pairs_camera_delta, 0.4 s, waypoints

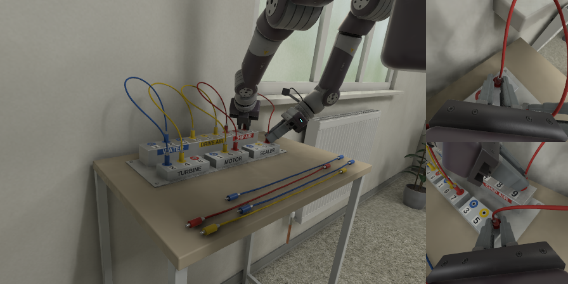R 195 -17 881, -76 62 21, 2 -29 96, 18. L 112 -62 935, 8 48 87, 98 12 -16, 18. Base. Camera 284, 6 -95 -30

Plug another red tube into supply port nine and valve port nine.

R: position x=+29 y=-23 z=-7 rotation rx=+0.6 ry=+0.4 rz=-1.0 grip=-1 | L: position x=-3 y=-19 z=-32 rotation rx=-0.8 ry=-0.1 rz=+0.6 grip=-1
